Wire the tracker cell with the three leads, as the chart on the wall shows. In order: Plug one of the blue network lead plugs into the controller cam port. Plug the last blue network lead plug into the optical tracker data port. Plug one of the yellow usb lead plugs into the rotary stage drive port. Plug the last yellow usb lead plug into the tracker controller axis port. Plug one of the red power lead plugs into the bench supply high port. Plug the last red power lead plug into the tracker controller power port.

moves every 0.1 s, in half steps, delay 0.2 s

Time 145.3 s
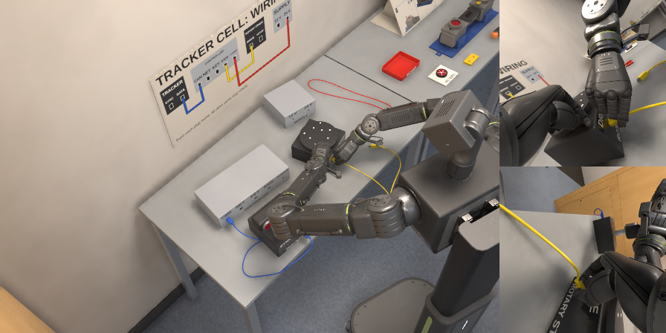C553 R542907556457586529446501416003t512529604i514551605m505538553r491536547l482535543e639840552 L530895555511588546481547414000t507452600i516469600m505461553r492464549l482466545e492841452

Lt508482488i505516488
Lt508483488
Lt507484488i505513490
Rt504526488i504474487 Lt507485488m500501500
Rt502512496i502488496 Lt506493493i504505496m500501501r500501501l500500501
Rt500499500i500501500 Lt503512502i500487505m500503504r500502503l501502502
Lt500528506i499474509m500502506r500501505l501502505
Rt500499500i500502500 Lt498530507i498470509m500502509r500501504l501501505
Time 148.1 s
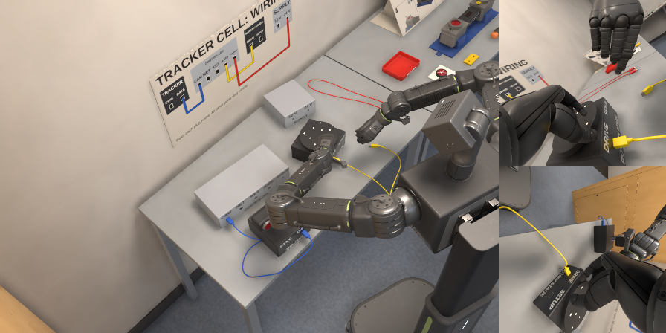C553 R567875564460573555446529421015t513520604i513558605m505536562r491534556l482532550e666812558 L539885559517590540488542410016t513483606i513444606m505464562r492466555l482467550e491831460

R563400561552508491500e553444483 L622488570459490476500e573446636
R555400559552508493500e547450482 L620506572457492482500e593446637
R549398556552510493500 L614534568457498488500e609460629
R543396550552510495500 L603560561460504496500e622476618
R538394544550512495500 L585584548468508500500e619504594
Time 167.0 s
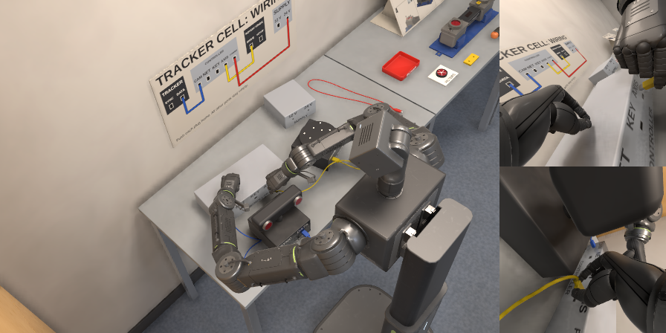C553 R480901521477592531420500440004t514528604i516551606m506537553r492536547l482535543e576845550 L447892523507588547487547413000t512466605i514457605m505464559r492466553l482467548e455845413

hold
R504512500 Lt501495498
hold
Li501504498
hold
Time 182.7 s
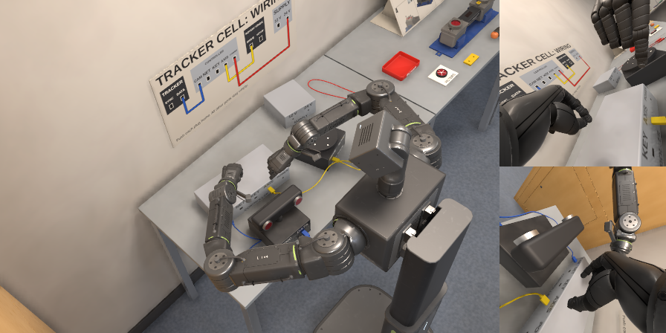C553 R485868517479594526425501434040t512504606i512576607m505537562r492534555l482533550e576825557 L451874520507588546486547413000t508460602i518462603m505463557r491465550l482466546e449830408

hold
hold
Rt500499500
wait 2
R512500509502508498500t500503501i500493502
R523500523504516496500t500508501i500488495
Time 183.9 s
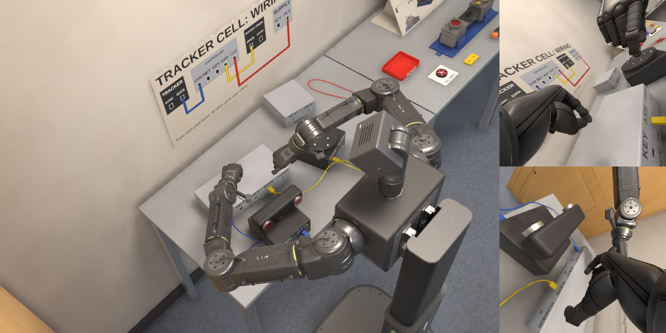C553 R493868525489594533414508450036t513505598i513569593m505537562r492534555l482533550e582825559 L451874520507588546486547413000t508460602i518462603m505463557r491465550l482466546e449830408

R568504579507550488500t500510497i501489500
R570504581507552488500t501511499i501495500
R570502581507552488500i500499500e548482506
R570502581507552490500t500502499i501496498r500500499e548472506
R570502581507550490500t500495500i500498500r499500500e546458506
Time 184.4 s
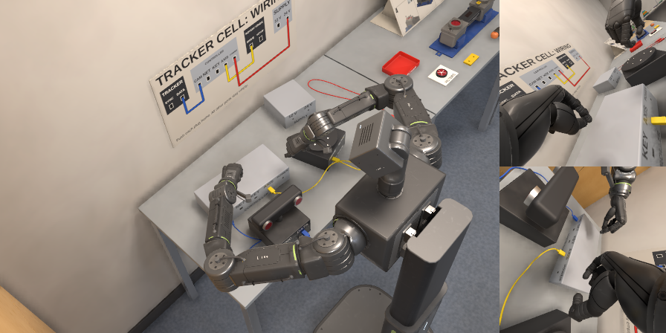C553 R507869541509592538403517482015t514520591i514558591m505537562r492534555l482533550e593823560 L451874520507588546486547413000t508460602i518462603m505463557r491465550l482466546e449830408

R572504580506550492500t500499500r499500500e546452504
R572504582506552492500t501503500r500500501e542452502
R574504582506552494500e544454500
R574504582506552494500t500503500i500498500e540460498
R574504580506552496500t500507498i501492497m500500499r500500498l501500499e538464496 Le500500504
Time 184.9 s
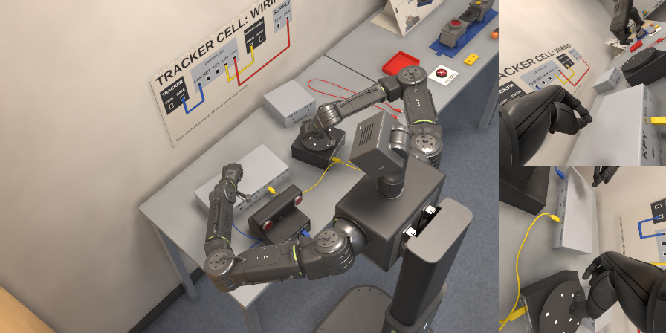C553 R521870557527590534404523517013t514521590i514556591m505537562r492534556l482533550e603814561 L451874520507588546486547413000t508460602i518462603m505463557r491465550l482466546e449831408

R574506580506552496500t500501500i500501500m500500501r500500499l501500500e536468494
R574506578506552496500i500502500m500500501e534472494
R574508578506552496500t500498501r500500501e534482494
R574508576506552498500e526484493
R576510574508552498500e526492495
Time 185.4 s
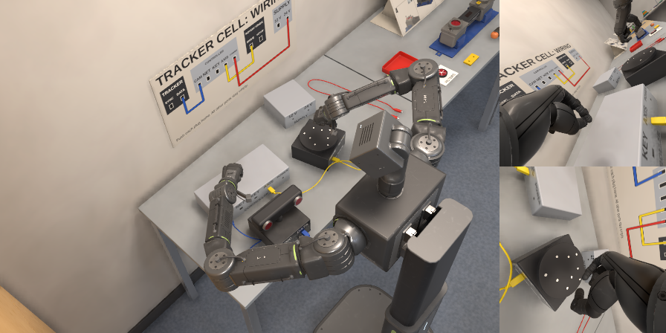C553 R536872573541588525417524550010t514523590i515555591m505537563r492534555l482533549e611808560 L451874520507588546486547413000t508460602i518462603m505463557r491465550l482466546e449830408

R576512574508552498500e522498495
R576512572510550497500e520504495
R576516568510550499500e518508495
R575516566512550499500e516508495
R573518564512550499500
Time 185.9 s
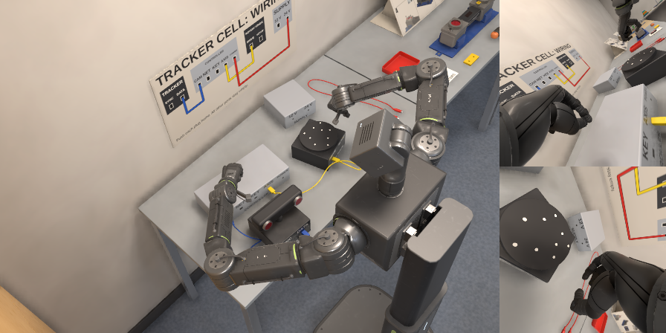C553 R550874587548586514438522575010t514523590i515556591m505537563r492534556l482533550e615807559 L451874520507588546486547413000t508460602i518462603m505463557r491465550l482466546e449830408

R575520562512550499500
R573522560512550499500
R575524556514550497500e496502502 Le500502502
R575526554514550497500e490496503
R573528550516550497500e482494505
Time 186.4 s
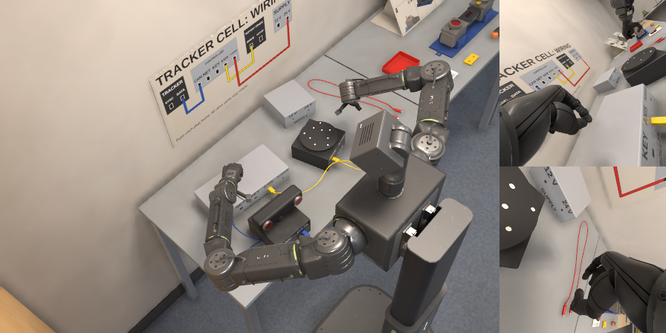C553 R566879601552586502471515594010t514523590i515556591m505537563r492534556l482533550e619809558 L451874520507588546486547413000t508460602i518462603m505463557r491465550l482466546e449830408

R571528548516550497500e476500507
R570532544516550495500e472502507
R570534541518548495500e472506507
R570536537518548495500e466510510
R568540533518548493500e462514510
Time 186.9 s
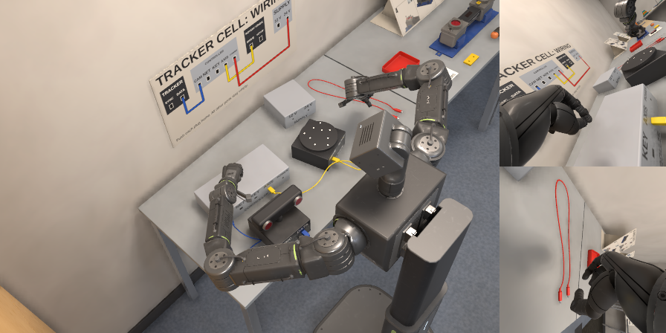C553 R580885610553585492505506600010t514523590i515556591m505537563r492534556l482533550e616809559 L451874521507588546486547413000t508460602i518462603m505463557r491465550l482466546e449830408

R568542529518548493500e456522510
R565544525518548491500e454528508
R565550521518546491500e450536509
R563562513516544491500e452550504
R560572507514538491500e456562500
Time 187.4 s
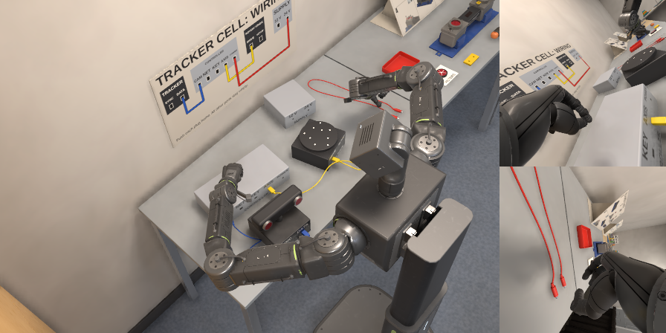C553 R593893616553584485535495594010t514523590i515556591m505537563r492534556l482533550e610812560 L451874521507588546486547413000t508460602i518462603m505463557r491465550l482466546e449830408

R548576500510526494500
R536570496
R522550493
hold
R504508496502500500500
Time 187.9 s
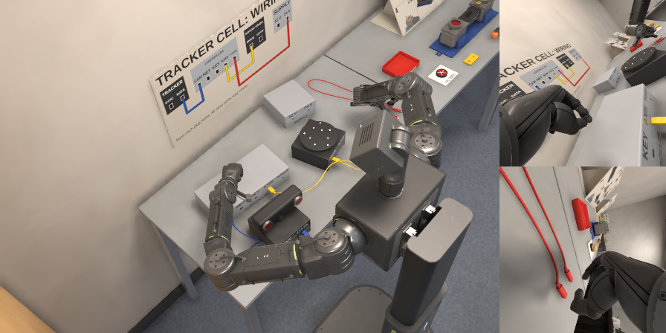C553 R603907617553582480553487584010t514523590i515556591m505537563r492534556l482533550e603822560 L451874521507588546486547413000t508460602i518462603m505463557r491465550l482466546e449830408

hold
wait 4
R498498496
hold
hold
hold
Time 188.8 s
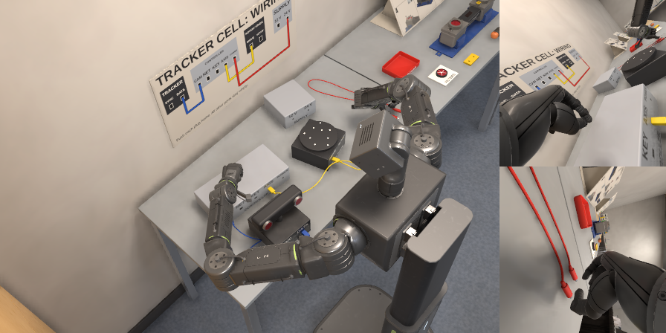C553 R603909617553582480553486584010t514523590i515556591m505537563r492534556l482533550e602825560 L451874521507588546486547413000t508460602i518462603m505463557r491465550l482466546e449830408

hold
R504510496496500502500
R506524494492500502500
R508536494488500505500
R508540494488500505500
R510536494
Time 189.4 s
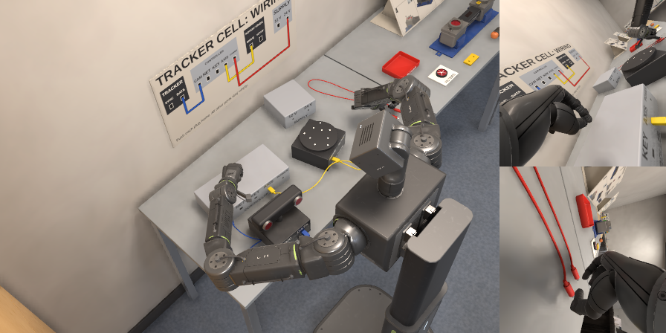C553 R603911617553582479553488584010t514523590i515556591m505537563r492534556l482533550e601826560 L451874520507588546486547413000t508460602i518462603m505463557r491465550l482466546e449830408

R508530494
hold
R504508496
hold
hold
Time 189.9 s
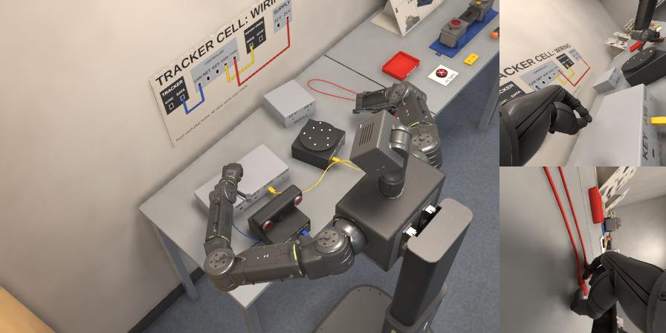C553 R605918616551582474553493584010t514524590i515556591m505537563r492534556l482533550e599831559 L451874520507588546486547413000t508460602i518462603m505463557r491465550l482466546e449830408

hold
Rt501502501i500498500
Rt501504501i500496500
hold
Ri500496501
Ri500496501
Rt501501501i500495501
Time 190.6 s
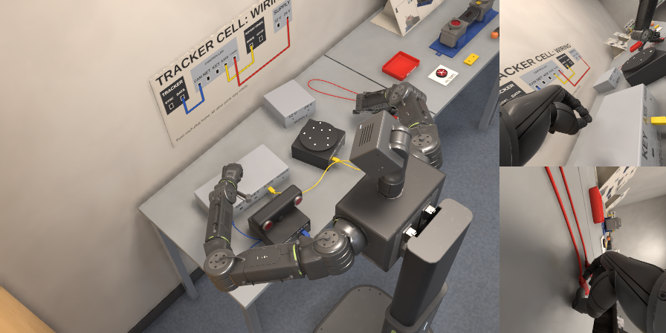C553 R605918616551582475553493584005t513527590i515552591m505537563r492534556l482533550e599831559 L451874520507588546486547413000t508460602i518462603m505463557r491465550l482466546e449830408

Rt501502500i501495500
Rt501500499i500498498
Rt501504497i501495496m500500498r500500498l500500499 Li499499500
Rt502507496i502491495m500500497l500500498
Rt502508497r500500497
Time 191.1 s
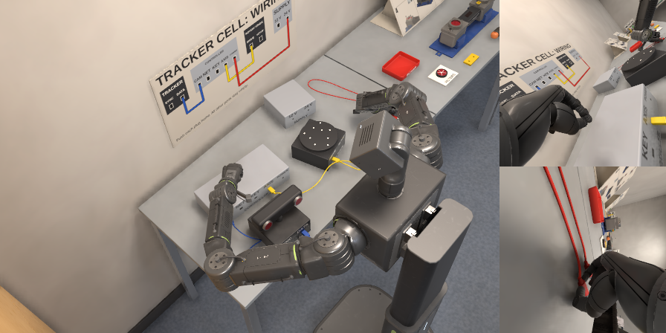C553 R605918616551582475553493584003t514528589i515549591m505537562r492534555l482533549e599831559 L451874520507588546486547413000t508460602i518462603m505463557r491465550l482466546e449830408

Rt502508497m500500497l500500498
Rt501509497i501491496m500500497r500500498l501500498
Rr500500498 Li501500501
Rm500500497r500500498l500500498
hold
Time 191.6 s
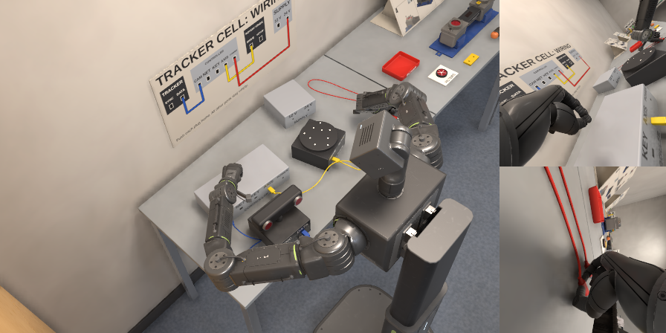C553 R605918616551582475553493584002t514528589i515549591m505537557r492533552l483533546e599831559 L451874520507588546486547413000t508460602i517461603m505463557r491465550l482466546e449830408

Rt502509496m500500498r500500498l500500498
Rm500500498r500500498 Li500499500
hold
R500498498
R498480498m500501498r500501499l500501499
R494454500
R484420507500498500500t501507497i501492496e519446511
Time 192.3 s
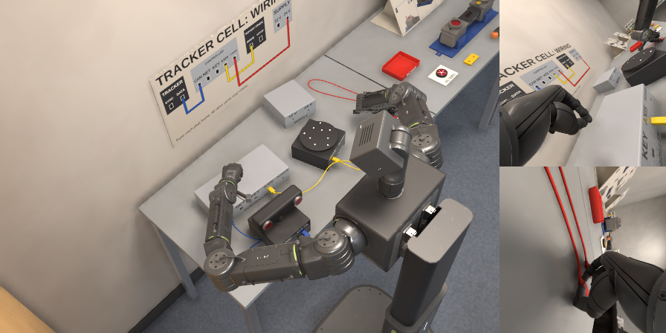C553 R605918616551582475553493584002t514529590i515549591m505537554r492533549l482533544e599831559 L451874520507588546486547413000t508460602i518462604m505463557r491465550l482466546e449830408

R473398511500494500500t501504498i501495498r500501499l500501499e519434511
R470400510500484500500t501505498i501494497
R470418506502470502500t501507497i501493496
R474442501502460502500i502492496r499501499
R476460499502454502500t501509496i502491495
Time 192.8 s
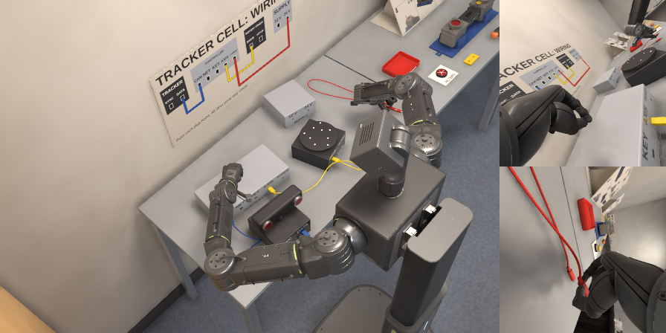C553 R601903618552582477549493587003t515528590i515549591m505538552r492535548l482535543e605819560 L451874520507588546486547413000t508460602i518462604m505463557r491465550l482466546e449830408

R476470497502450502500
R476476495502448504500t501510496i501490495r500501500
R474480493502448504500
R472482493502448504500e551502485
R468482494502448504500e547508486
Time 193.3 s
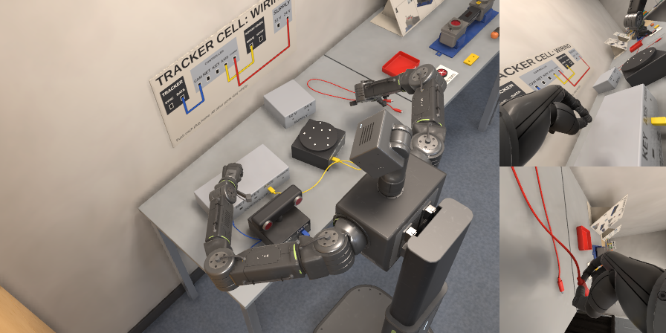C553 R596896619555583494522492597002t514528590i516548592m505538552r491536547l482535542e614814559 L451874521507588546486547413000t508460602i518462604m505463557r491465550l482466546e449830408

R464484494502450504500e545512484
R460486494502450504500e539510484
R458488494502448504500
R452488494502448504500
R448490495504448504500
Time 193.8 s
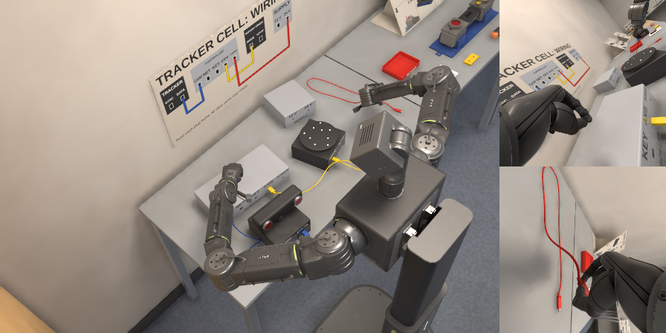C553 R589893619552584514487491599002t514528590i515548592m505538552r491536547l482535542e624814556 L451874521507588546486547413000t508460602i518462604m505463557r491465550l482466546e448830408

R442494493504448504500
R438496493504448504500
R431498491502448504500
R427500492502448504500
R421502492502448504500
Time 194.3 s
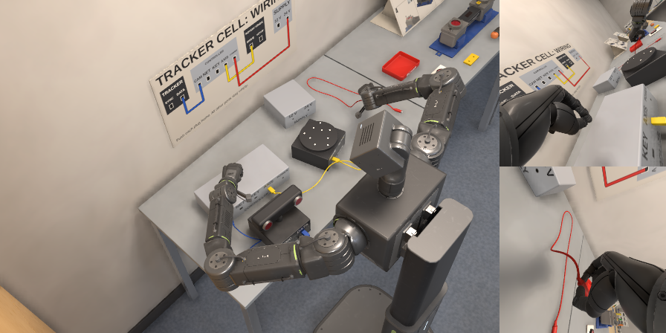C553 R578891619542585533453489588002t514528590i515548592m505538552r491536547l482535542e628815554 L451874521507588546486547413000t508460602i518462604m505463557r491465550l482466546e449830408

R417504492502450504500
R424504494502456504500
R438504493502466502500
R458502494502478502500
Rt501509496i502491495
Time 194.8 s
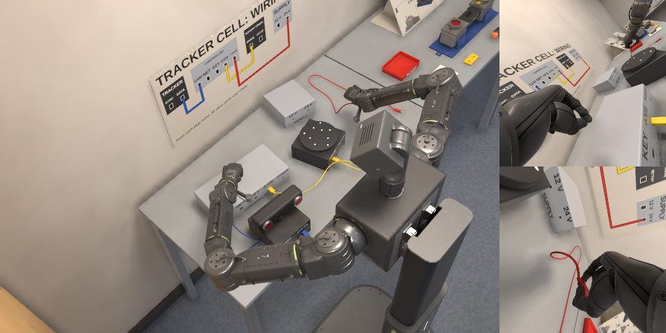C553 R561892618525585547425487565002t514528590i515548592m505538552r491536547l482535542e624816556 L451874521507588546486547413000t508460602i518462604m505463557r491465550l482466546e449830408

Rt500505497i501494497
Rt500504498i501495498
Rm500500501
Rl500500501
hold
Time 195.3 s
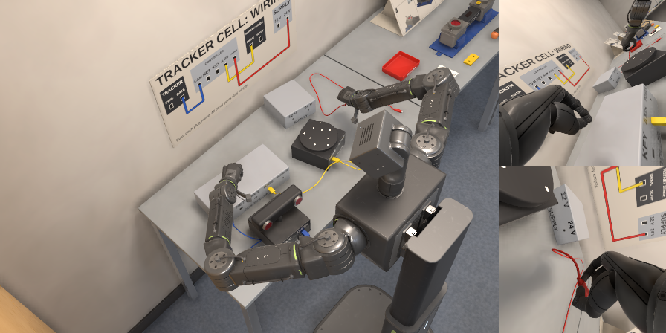C553 R557892618521585549421486559003t514528590i516548592m505538552r491536547l482535542e623816556 L451874521507588546486547413000t508460602i518462604m505463557r491465550l482466546e449830408

R498498496 B501500499
R492498492500498500500 B502499496
R483498487 B503498493
R477500483500496500500e482496507 B504497491
R469500480500494500500 B506496489
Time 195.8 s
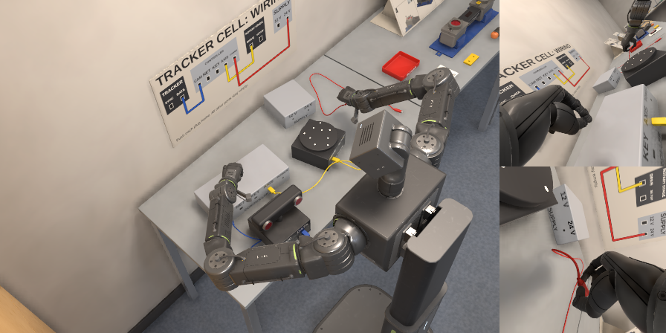C553 R557892618521585549421486559003t514528590i516548592m505538553r491536547l481535543e624816557 L451874522507588546486547413000t508460602i518462604m505463557r491465550l482466546e448830410

R463498474500492502500 B507495487
R454500470500492500500 B508494484
R450500464500490500500 B509494482
R446498461500490500500 B509493481
R440498459500488500500 B510492480
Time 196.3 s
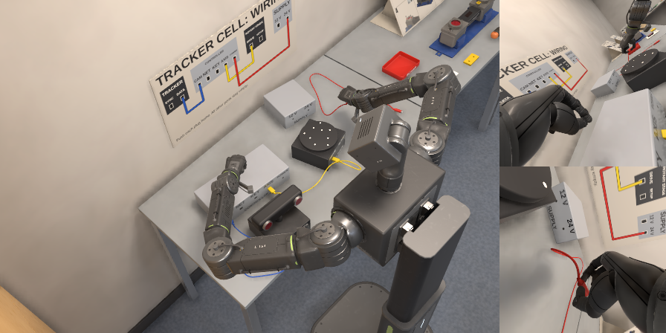C553 R558892619521585549421485560003t514528590i516548592m505538553r491536547l481535543e625816559 L455874531509588546482547413000t508460602i518462604m505463557r491465550l482466546e447830418

R436498455500488500500e461500514 B511492478
R434498455500488500500 B511492477
R430498454500488500500 B511492477
R427496452500488502500 B512492477
R429498452500488502500 B512492476
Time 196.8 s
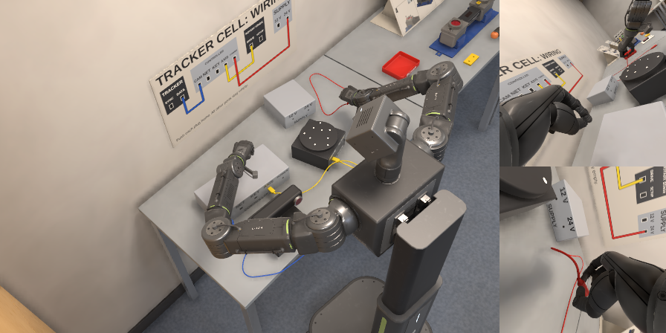C553 R559893619522585549421486560003t514528590i516548592m505538553r491536547l481535543e628816565 L462874548513588545474547415000t508460602i518462604m505463557r491465550l482466546e444830439

R429498452500486502500 B511492477
R432500453500486500500e457502514 B511492478
R436498453500488500500e457500514 B511492478
R438498457500488500500e455500514 B510493479
R442498461500490500500 B509494481
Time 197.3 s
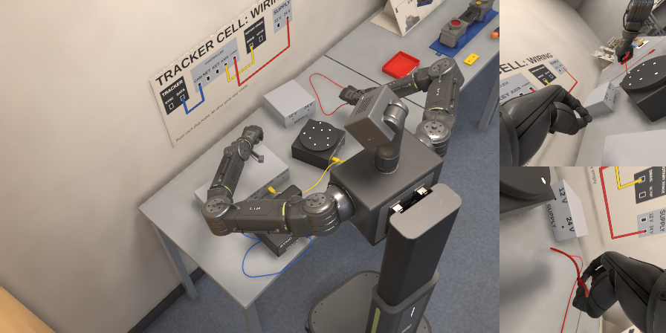C553 R559893619521585549421485560003t514528590i516548592m505538553r491536547l481535543e630817569 L470874563517588544468547418000t508460602i518462604m505463557r491465550l482466546e444830453

R446498463500490500500 B508494483
R452498466500492500500 B507494485
R458498470500492500500 B506495488
R467498476500494500500 B505497490
R471498479500494500500 B504498492
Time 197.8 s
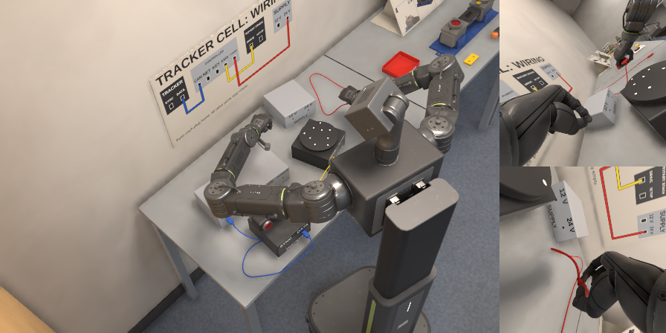C553 R558893619521585549421485560003t514528590i516548592m505538553r491536547l481535543e631818574 L479874576520588542462547420000t508460602i518462604m505463557r491465550l482466546e445830470

R479498485 B503498494
R487498489
R494498494
hold
hold
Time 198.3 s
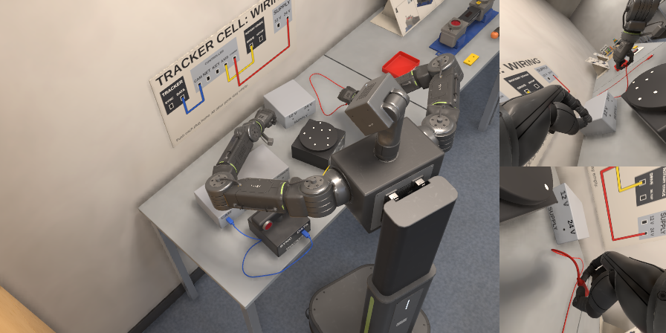C553 R557893618521585549421486559003t514528590i516548592m505538553r491536547l481535543e631818575 L482874580521588542460547421000t508460602i518462604m505463557r491465550l482466546e445830474

hold
hold
hold
R500494498 L504498500
R500476498500494500500 L509494514504504504500
R496450498498488500500 L516492535508508508500
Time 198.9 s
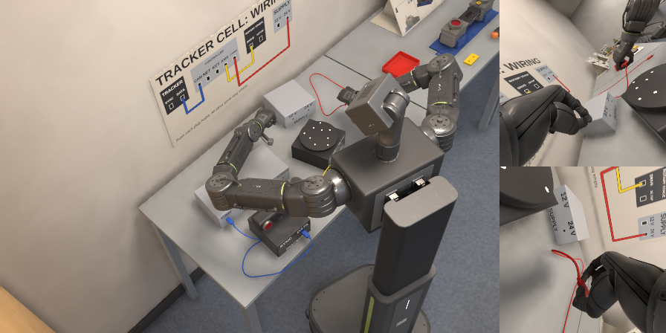C553 R557892618521585549421486559003t514528590i516548592m505538553r491536547l481535543e631818575 L482874580521588542460547421000t508460602i518462604m505463557r491465550l482466546e445830474

R492414500496480500500 L527486567513512515500
R488386503496472500500e532430490 L537482592517516521500
R480366505494464500500t502505498i501495496 L544488610521514529500
R474362507494456500500t502506498i501494496 L546502618524512533500
R466374508496452500500t502507497i501493495 L544528612524506533500
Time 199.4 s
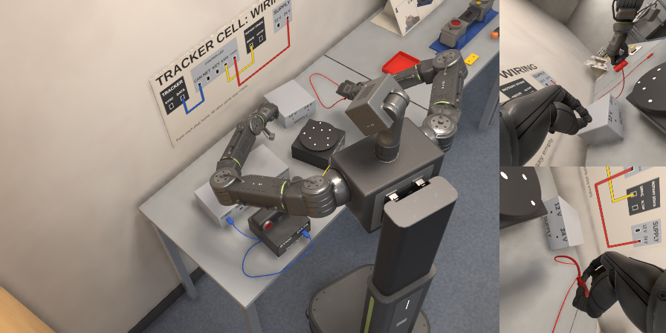C553 R555879618516585549414487550003t514528590i516548592m505538553r491536547l481535543e636809573 L486872591517587546451548428000t508460602i518462604m505463557r491465550l482466546e451834485

R460392510496450500500t501508497i501492496 L541556600522500533500
R454418510498448500500t501509496i501491495e484452499 L534580576517498527500
R450444511500448502500t501511495m500500499e474472505 L525590551513496521500
R448476511500448502500i502490494l500500499e471500512 L513588525
R446500509502448504500e463514516 L506574510
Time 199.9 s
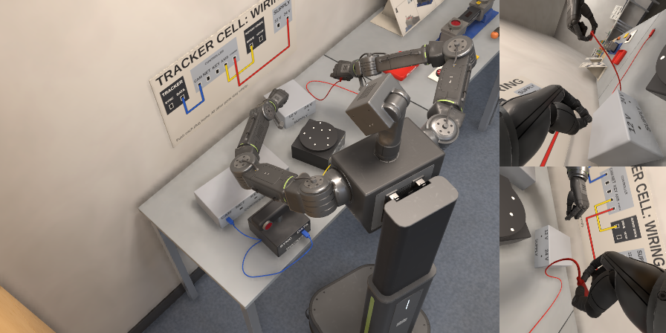C553 R547858620500587549403489520002t515528590i515548592m505538553r491536547l481535543e636796572 L493880612502582558438546436000t508460602i518462604m505463557r491465550l482466546e467843501

R444530507504448506500t501510495e461542520 L502550500
R444554505504448508500 L502526496502498502500
R448580503506448510500
R452602498507448512500
R458622494507450512500
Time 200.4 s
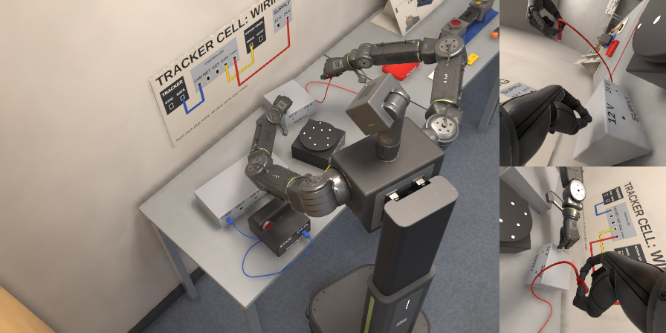C553 R536861623481586547402487484001t514529590i520548592m505538552r491536547l481535542e629806576 L494892615498580560438545437000t508460602i518462604m505463557r491465550l482466546e474850503

R463634490505452514500
R469636486505458512500e439638483
R475630481505464512500t504509496i498490493e437618477
R479610481505476510500e441588479 L500496496
R483586481502486506500
